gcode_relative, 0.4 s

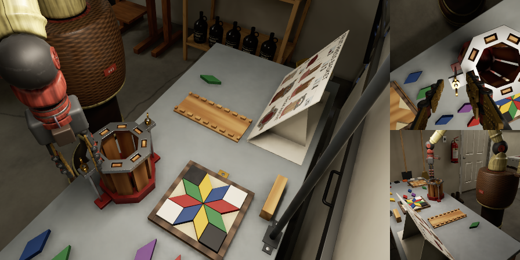R 517 -389 197, 0 1 -100, 46 89 0, 48. Base. Camera 908 -548 719, -33 57 -75, 84 53 3

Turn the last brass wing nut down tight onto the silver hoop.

G91 G1 X1.9 Y-0.2 Z0.3 A-0.1 B-0.5 C44.3 S48.4
